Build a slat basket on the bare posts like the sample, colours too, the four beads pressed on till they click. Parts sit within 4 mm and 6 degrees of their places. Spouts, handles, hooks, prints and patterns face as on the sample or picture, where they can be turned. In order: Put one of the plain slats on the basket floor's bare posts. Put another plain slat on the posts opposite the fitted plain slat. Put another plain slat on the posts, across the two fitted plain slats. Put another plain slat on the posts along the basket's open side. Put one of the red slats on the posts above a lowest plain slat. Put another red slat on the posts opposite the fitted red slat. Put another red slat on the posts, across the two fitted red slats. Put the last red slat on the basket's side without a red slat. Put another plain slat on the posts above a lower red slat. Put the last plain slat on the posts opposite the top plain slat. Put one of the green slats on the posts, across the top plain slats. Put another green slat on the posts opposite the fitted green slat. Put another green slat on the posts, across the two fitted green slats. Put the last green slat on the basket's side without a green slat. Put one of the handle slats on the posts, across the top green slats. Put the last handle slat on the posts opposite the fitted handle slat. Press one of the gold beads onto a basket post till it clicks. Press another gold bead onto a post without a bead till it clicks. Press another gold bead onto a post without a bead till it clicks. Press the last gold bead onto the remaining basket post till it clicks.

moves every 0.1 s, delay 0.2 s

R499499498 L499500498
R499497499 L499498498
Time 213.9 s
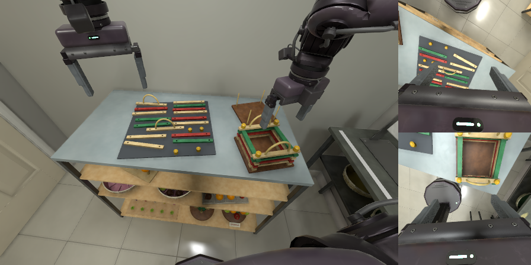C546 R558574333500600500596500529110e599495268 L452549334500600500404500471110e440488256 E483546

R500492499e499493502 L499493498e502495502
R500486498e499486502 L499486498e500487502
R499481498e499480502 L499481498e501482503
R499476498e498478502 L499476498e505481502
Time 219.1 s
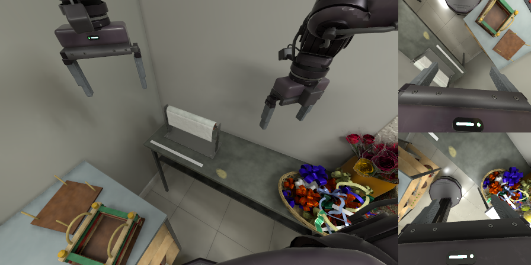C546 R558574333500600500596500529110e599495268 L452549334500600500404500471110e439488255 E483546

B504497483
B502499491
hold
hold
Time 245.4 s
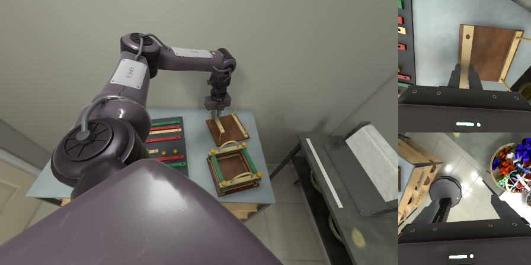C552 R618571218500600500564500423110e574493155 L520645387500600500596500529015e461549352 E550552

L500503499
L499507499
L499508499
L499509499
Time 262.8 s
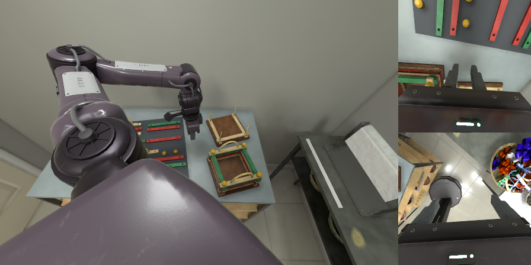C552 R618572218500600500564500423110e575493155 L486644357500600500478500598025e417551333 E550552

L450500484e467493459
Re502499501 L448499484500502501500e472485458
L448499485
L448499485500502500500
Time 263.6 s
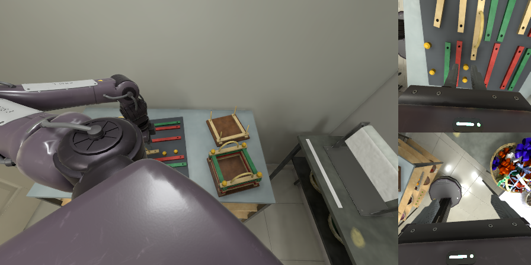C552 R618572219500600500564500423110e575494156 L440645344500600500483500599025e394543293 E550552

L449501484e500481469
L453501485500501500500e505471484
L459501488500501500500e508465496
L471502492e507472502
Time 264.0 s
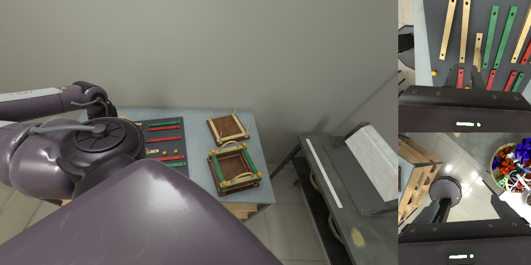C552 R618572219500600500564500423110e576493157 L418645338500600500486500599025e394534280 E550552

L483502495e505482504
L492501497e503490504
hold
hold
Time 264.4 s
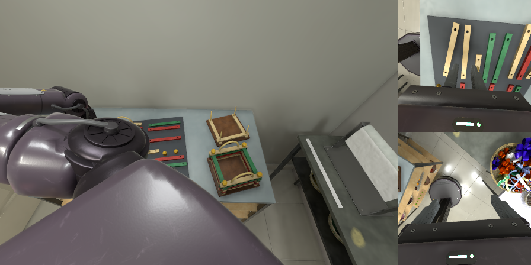C552 R618572219500600500564500423110e576493156 L406646335500600500487500599025e397525281 E550552

hold
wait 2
L501499499
hold
hold
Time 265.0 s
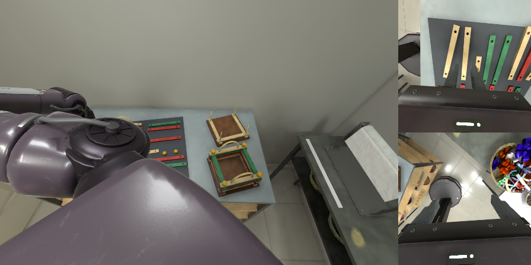C552 R618572219500600500564500423110e576493156 L406646335500600500487500599025e397525281 E550552

hold
L498502506e502497511
L496504516e504495523
L493508528e502505529
L490511539
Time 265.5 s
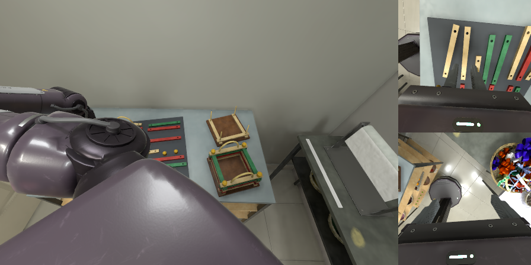C552 R618572219500600500564500423110e576493157 L406646337500600500486500599025e398524286 E550552

L490513545500499500500
L489514546
L489515545501499500500
L490515543
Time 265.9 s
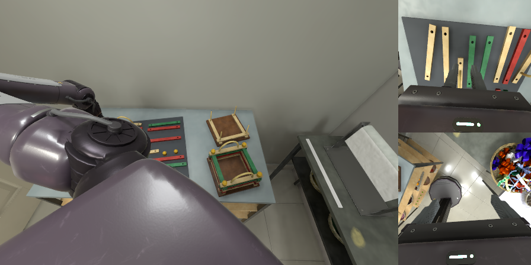C552 R618572219500600500564500423110e576493156 L402652355500600500486501599025e399532303 E550552

L491515538501499501500
L492515531
L495512520
L497509509
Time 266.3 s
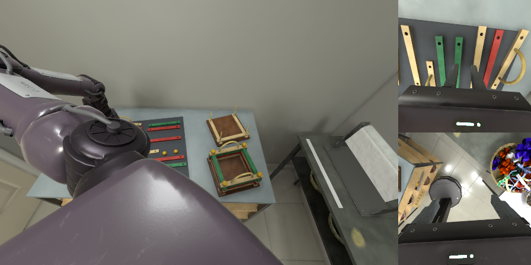C552 R618572219500600500564500423110e576493156 L397659373500600500484500599025e405540318 E550552

L498504503
hold
hold
hold
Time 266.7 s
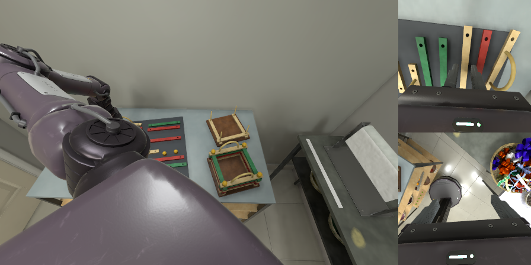C552 R618572218500600500564500423110e575493156 L396663378500600500484500599025e407543321 E550552

L501508499
L501517499499499499500
L501518499
L500514499
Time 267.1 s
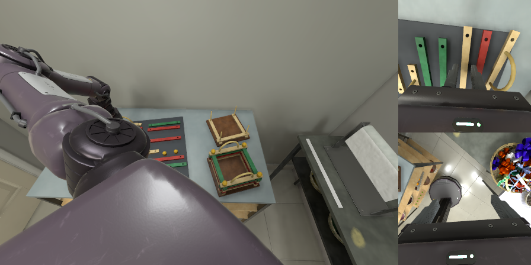C552 R618572219500600500564500423110e576493156 L396665378500600500484500599025e409545323 E550552

L500507499
hold
hold
L500499498501500500474
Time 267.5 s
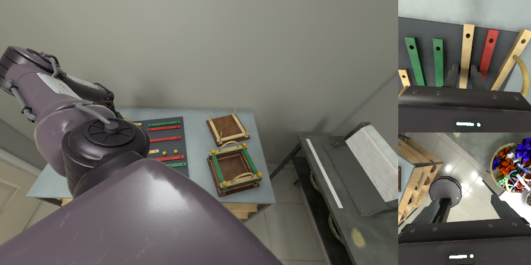C552 R618572218500600500564500423110e575493155 L397671378501600499483501599025e410546325 E550552

hold
hold
hold
hold
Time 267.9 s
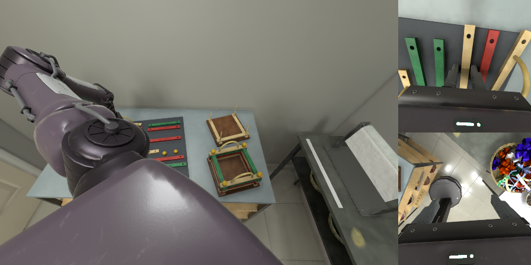C552 R618572218500600500564500423110e575493156 L396671378501600500483500599017e410546325 E550552

hold
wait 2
L500489499
L502477500
L512466502e491490487
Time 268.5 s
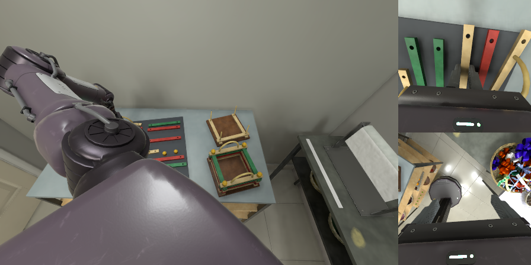C552 R618572218500600500564500423110e575493156 L397669378501600500483500599015e409545324 E550552

L526461506500499500500e491491486
L539466510500498500500
L546474513499498500500
L550481515499498500500
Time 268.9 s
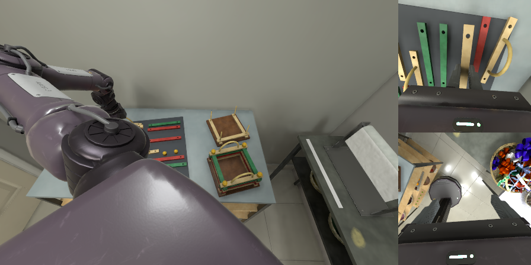C552 R618572219500600500564500423110e576493156 L407654381500600501482499598015e406541319 E550552

L552486515500498500500
L552489514500498500500
L552490514500498500500
L552491514500498500500
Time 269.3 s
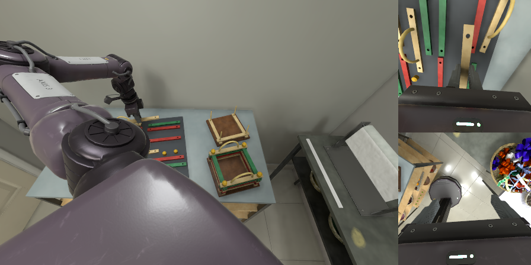C552 R618572219500600500564500423110e575493156 L430647388500600500479500598015e410543325 E550552

L553493514500498500500
L553494515
L552494515500498500500
L552495515
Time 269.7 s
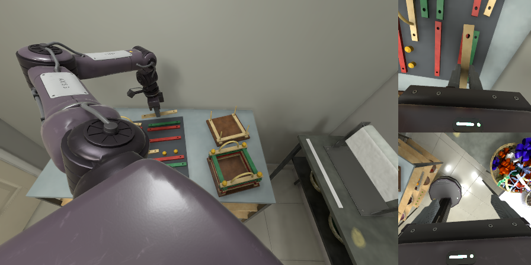C552 R618572218500600500564500423110e575493156 L453644395500600500476500597015e419549335 E550552

L552495515501498500500
L552494514501498500500e540508522
L552494514500498500500
L550494514
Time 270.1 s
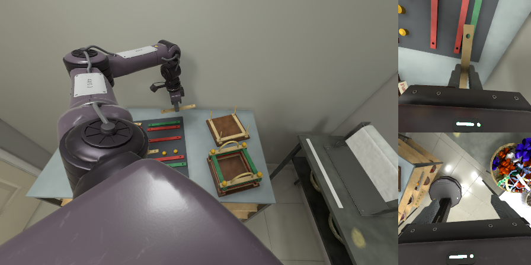C552 R618572218500600500564500423110e575493155 L476643402500600500473500596015e435555344 E550552

L544497511500499500500
L532499508
L519500504
L508499501
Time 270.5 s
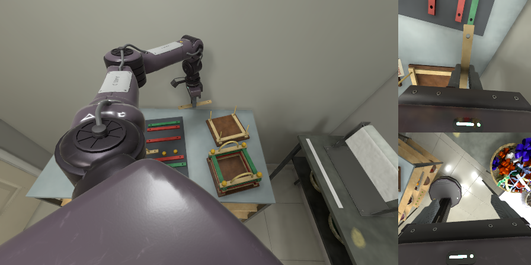C552 R618572218500600500564500423110e574493155 L495641408500600499471501596015e453557350 E550552

hold
hold
hold
B501500500
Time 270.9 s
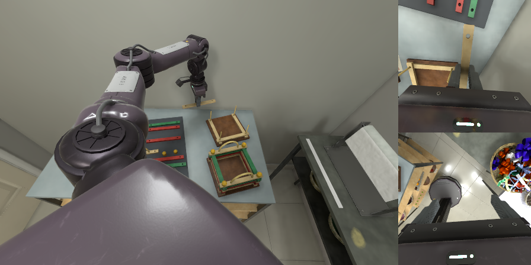C552 R618572218500600500564500423110e575493155 L498641409500600500471500596015e455557351 E550552

B506494500
B517485500
B528475501
B536469500
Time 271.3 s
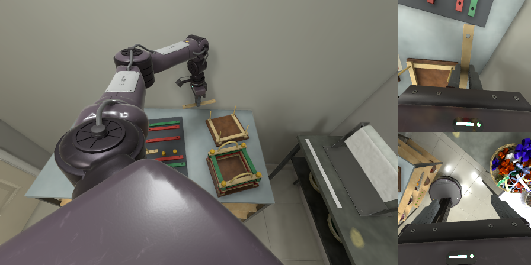C552 R619571218501600500564500423110e577493155 L499642409501600500471501596015e458558351 E550552

B539465500
B538467500
L496499499 B531473500
B521481500
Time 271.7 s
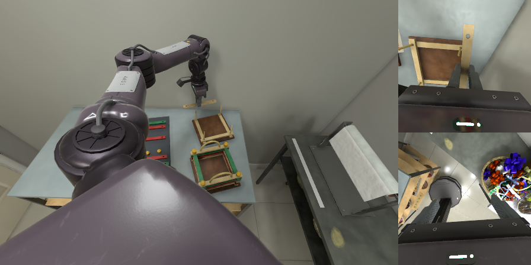C552 R618573218499600500564501423110e573493155 L498641409499600500472500596015e454557351 E550552

B509492501
hold
hold
hold
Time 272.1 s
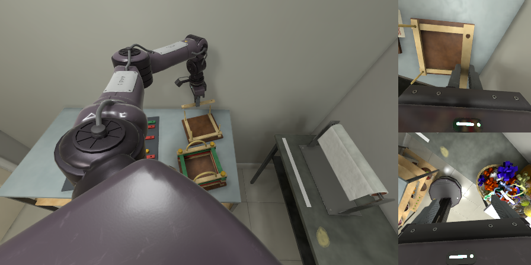C552 R616572218500600500564500423110e572494154 L496641409500600500471500596015e453557351 E550552

hold
hold
hold
hold
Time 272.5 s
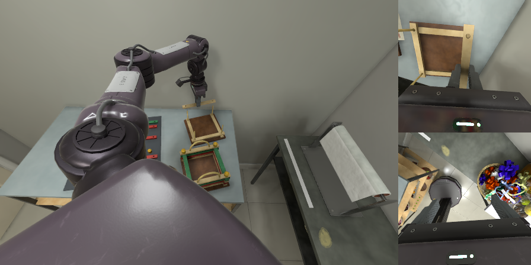C552 R618572218500600500564500423110e575493155 L498642409500600500472500596015e456558351 E550552

hold
hold
L499505499
L501510499
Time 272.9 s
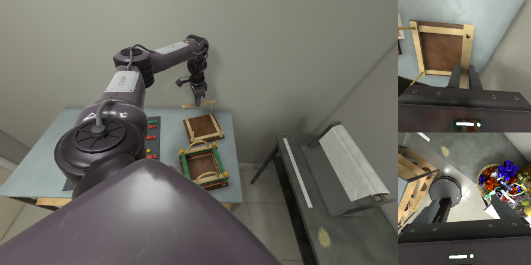C552 R618572218500600500564500423110e575493155 L498641409500600500471500596015e455557351 E550552

L501508498
L501504498e504497501
L500502498
hold
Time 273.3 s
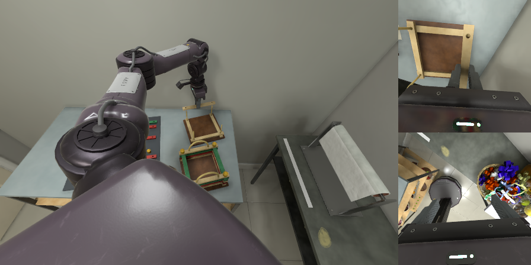C552 R618572218500600500564500423110e574493155 L498645409500600500471500596015e456558351 E550552

hold
hold
hold
hold
L500498498
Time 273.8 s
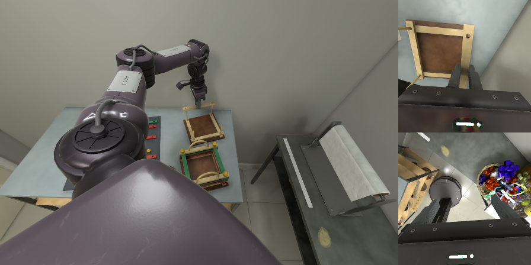C552 R618572218500600500564500423110e574493155 L498645409500600500471500596015e456558351 E550552

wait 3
L500501498
L501504497
L501506497
L500508498e506499501
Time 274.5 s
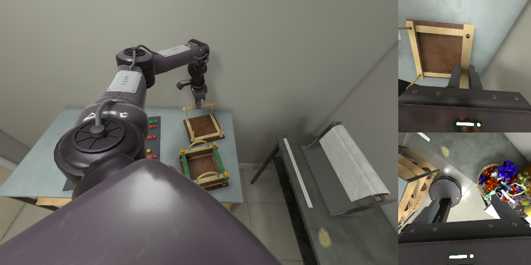C552 R618572218500600500564500423110e574493155 L498646409500600500471500596015e456558351 E550552

L499514498
L499519499501500500500
L499526499
L500529498
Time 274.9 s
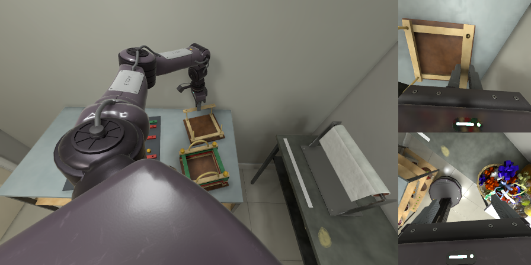C552 R618571218500600500564500423110e574493155 L498651408500600500471500596015e458559351 E550552

L500526498
L499521499
L500513499
L500506498500500500510
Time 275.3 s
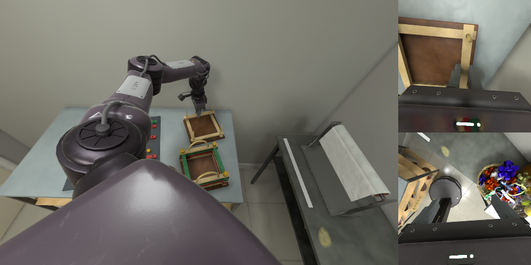C552 R618571218500600500564500423110e574493155 L498664408500600500471500596015e462565350 E550552

hold
hold
hold
hold
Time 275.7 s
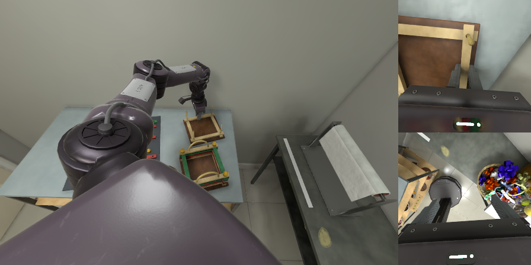C552 R618571218500600500564500423110e574493155 L498667408500600500471500596015e463566350 E550552

hold
hold
hold
L500490498
L499479498
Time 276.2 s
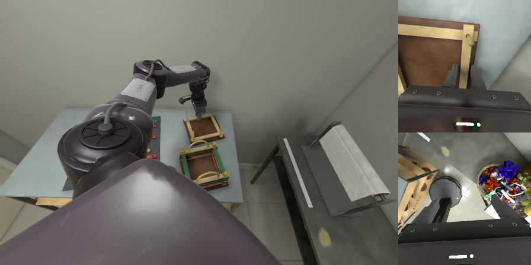C552 R618571218500600500564500423110e574493155 L498667408500600500471500596025e463566350 E550552

L499464498
L497453496
L485457486500501500500
L473468476
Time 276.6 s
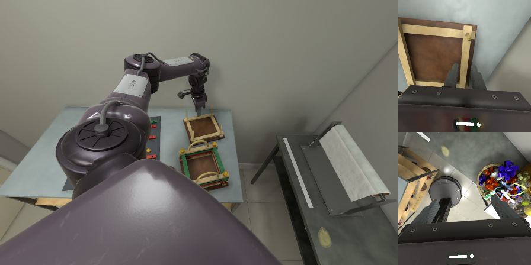C552 R618571218500600500564500423110e574493155 L498652408500600500471500596025e456559350 E550552

L464482469500502500500
L460494466500503500500
L458502465499502500500
L460506465499502500500
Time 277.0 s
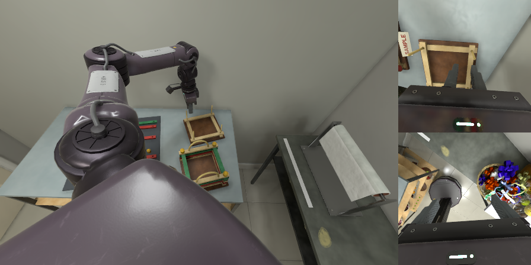C552 R618571218500600500564500423110e575493155 L483644396500600501474499597025e434554344 E550552

L460507464500503500500
L459507464
L459507465499502500500
L459507465499503500500e471489470
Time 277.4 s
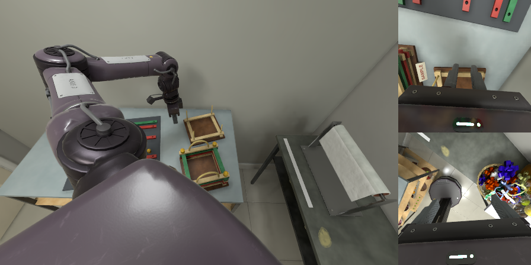C552 R618571218500600500564500423110e575493155 L465647380500600501477499597025e416548332 E550552

L459507465e474490468
L460508465500502499500e476488466
L459509465500503500500e480486467
L460509466500503500500e483486467
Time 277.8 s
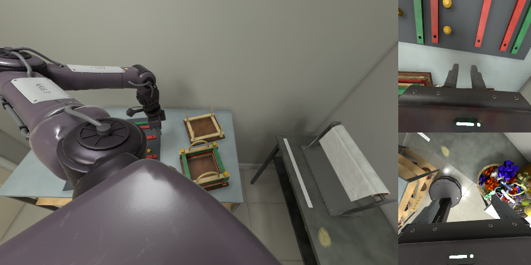C552 R618572218500600500564500423110e575493156 L447651365500600500481500598025e405543317 E550552

L460510465500502500500e487487469
L461511466500502500500e489487470
L464513469500502500500e492490475
L469514474
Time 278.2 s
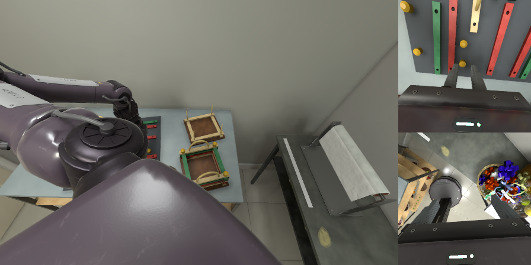C552 R618572219500600500564500423110e575493156 L429656351500600500485500599025e398537303 E550552

L480513483
L489510491
L496505496500501500500
L499501498
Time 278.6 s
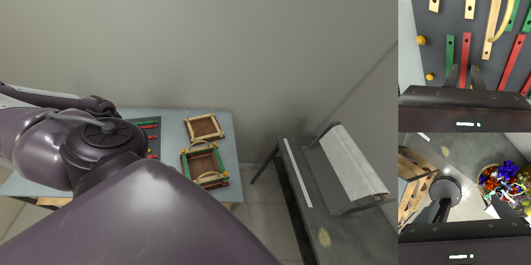C552 R618572219500600500564500423110e576493156 L420662343500600500486500599025e397536299 E550552

hold
hold
L500510499
L501519500
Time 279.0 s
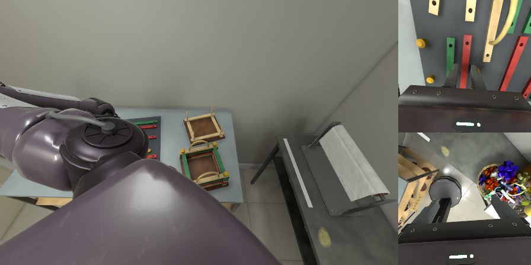C552 R618572219500600500564500423110e575493156 L419662342500600500486500599025e397536299 E550552

L500519500
L500515499
L499507499
L500501499
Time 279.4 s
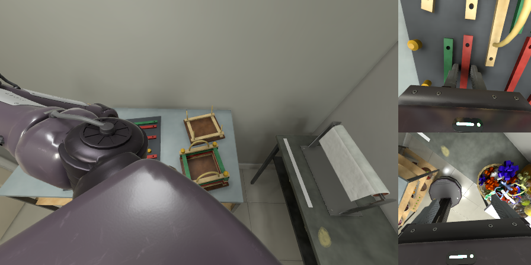C552 R618572219500600500564500423110e575493156 L420670342500600500486500599025e398539304 E550552

L500499498
L500499498500500500474
hold
hold
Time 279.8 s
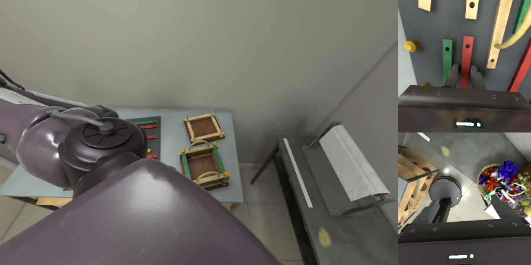C552 R618572219500600500564500423110e575493156 L420671343500600500486500599025e398540305 E550552

hold
hold
hold
hold
hold
